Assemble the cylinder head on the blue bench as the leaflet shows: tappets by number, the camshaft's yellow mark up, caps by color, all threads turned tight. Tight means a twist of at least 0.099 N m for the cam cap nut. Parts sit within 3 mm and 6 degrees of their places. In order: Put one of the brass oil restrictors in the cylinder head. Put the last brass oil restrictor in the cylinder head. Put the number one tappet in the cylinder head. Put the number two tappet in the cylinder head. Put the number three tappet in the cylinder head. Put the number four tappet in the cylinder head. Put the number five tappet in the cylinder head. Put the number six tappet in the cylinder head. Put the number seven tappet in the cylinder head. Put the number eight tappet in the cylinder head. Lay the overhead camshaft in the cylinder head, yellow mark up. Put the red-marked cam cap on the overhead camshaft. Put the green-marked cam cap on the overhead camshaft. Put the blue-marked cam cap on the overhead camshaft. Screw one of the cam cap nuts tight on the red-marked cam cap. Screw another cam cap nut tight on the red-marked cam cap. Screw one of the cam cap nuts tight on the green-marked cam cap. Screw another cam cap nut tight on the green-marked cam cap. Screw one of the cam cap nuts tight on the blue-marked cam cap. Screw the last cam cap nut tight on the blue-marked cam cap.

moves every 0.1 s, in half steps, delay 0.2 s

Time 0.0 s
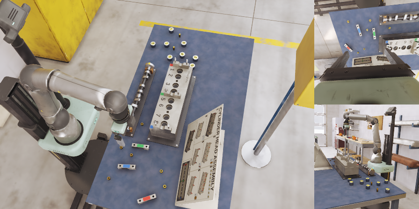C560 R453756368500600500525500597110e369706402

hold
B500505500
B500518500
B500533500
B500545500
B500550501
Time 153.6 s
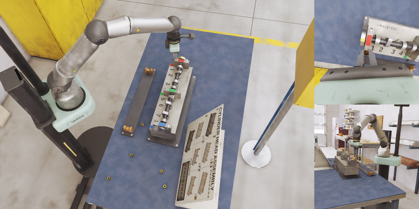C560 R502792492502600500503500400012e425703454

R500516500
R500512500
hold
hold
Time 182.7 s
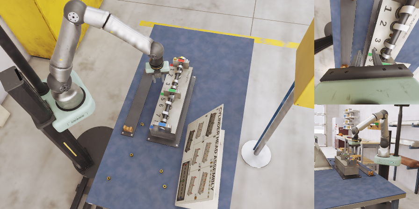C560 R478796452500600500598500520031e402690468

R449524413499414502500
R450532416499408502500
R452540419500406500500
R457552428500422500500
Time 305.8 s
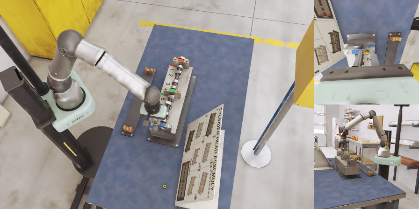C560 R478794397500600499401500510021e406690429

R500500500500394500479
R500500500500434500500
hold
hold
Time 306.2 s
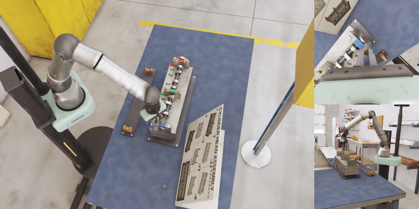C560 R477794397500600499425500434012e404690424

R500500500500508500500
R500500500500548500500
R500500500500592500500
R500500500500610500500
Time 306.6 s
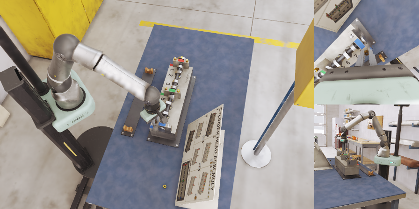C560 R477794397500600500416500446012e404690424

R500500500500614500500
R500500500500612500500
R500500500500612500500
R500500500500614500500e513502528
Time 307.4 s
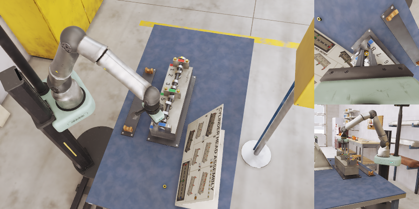C560 R477794397500600500450500587012e408690433

R500500500500612500500
R501500498498612499500
R501500498498614499500
R501500498499614497500
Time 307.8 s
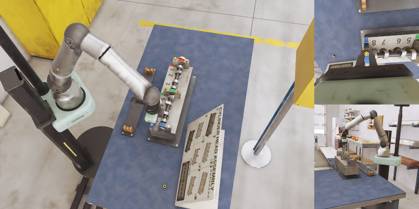C560 R477795397500600500544500590012e411691440

R501500498501612498500
R501500498500612500500
R501500498500614500500
R501500498498614499500
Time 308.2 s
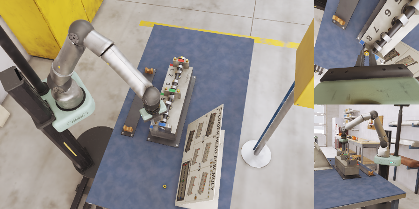C560 R477795397500600500597500524012e414693446

R501500498498614499500
R501500498500612500500
R501500498500612500500e521522539
R500500500498614499500
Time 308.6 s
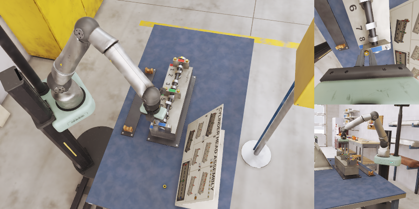C560 R477795397500600500581500441012e418696452

R500500500498606499500
R500500500498564499500
R500500500500520500500
hold
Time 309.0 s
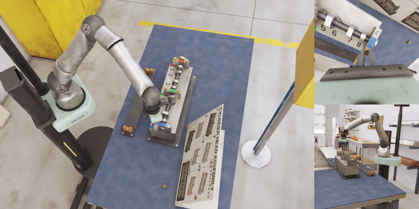C560 R477795397500600500524500403012e421700459

R500500500500500500500
R500500500500500500510
R500500500500500500509
hold
hold
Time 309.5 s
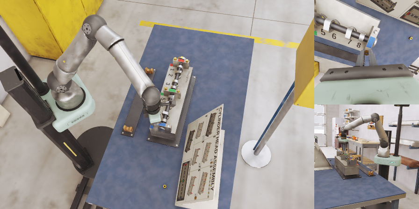C560 R477795397500600500521500402022e422701459

R500500500500492500500
R500500500500452500500
R500500500500408500500
R500500500500390500500
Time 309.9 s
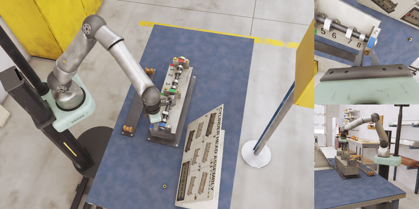C560 R477795397500600500536500407021e421700458

R500500500500388500500
R500500500500386500500
R500500500500386500500
R500500500500388500500
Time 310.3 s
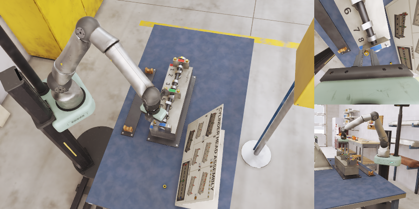C560 R477795397500600500590500456021e417696452

R500500500500388500500
R500498500500386500500
R500500500499386502500
R500500500499388502500
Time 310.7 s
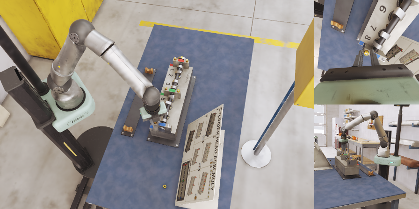C560 R477795397500600500586500551021e413693443

R500500500500388500500
R500500500500386500500
R500500500500386500500
R500500500500388500500
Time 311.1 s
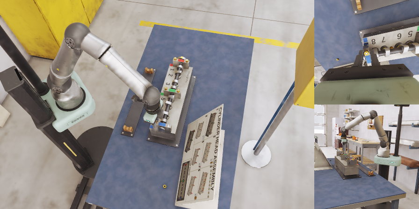C560 R477795397500600499516501599021e410691438

R500500500500388500500
R500500500499388502500
R500498500499386502500
R500498500500386500500
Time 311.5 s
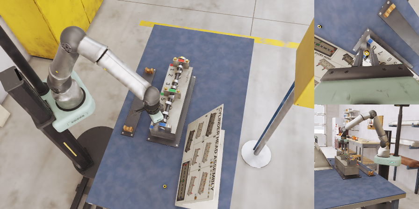C560 R478795397500600499435500576021e408690432

R500500500500388500500
R500502500500388500500
R500500500500386500500
R498500499500388500500
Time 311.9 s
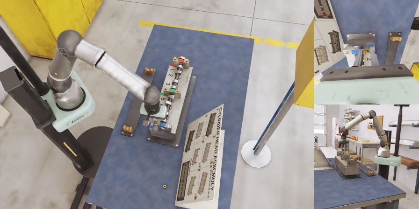C560 R478795397500600500400500499021e405690427

R500500500500396500479
R500500500500434500500
hold
R500500500500498500500
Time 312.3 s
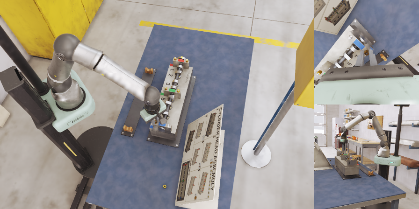C560 R477795397500600500425500434012e404690423

R500500500500508500500
R500500500500548500500
R500500500500592500500
R500500500500610500500
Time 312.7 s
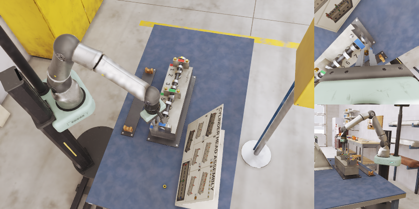C560 R477795397500600500416500445012e404690424

R500500500500614500500
R500500500500614500500
R500500500500612500500
R500500500500612500500
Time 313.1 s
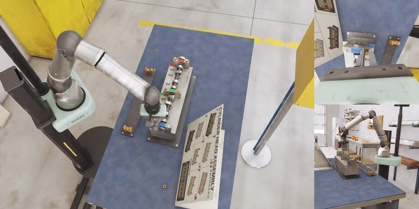C560 R477795397500600500402500518012e406690428

R500500500500614500500
R500500500500612500500e513502528
R500500500500612500500
R500500500500614500500
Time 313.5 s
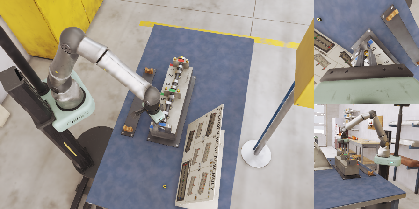C560 R477795397500600500460500592012e409691434

R500500500500614500500
R500500500498612499500
R500500500498612499500
R500500500501614498500
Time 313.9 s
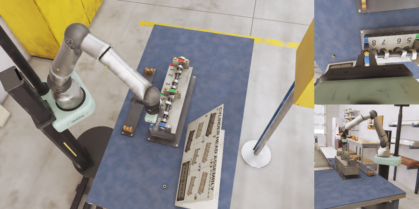C560 R477795397500600500544501590012e411692440

R500500500501614498500
R500500500500612500500
R500500500500612500500
R500500500500612500500
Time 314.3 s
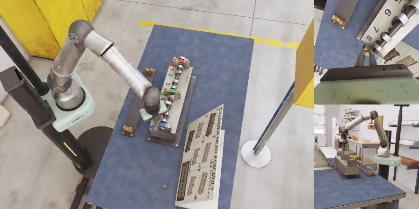C560 R477795397500600500597500523012e414693446

R500500500500614500500
R500500500500614500500
R500500500498612499500e521522539
R500500500498612499500
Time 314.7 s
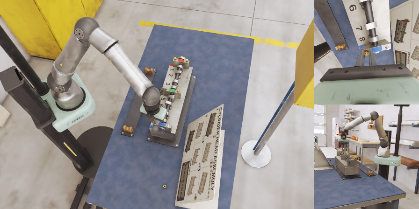C560 R477795397500600500580500440012e418696452

R500500500500606500500
R500500500500564500500
R500500500500520500500
hold
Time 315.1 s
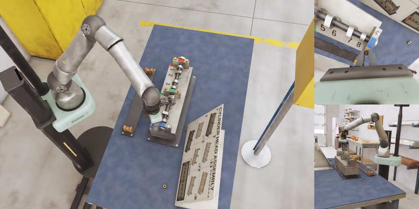C560 R477795397500600500522500402012e422701459

R500500500500500500500
R500500500500500500510
R500500500500500500509
hold
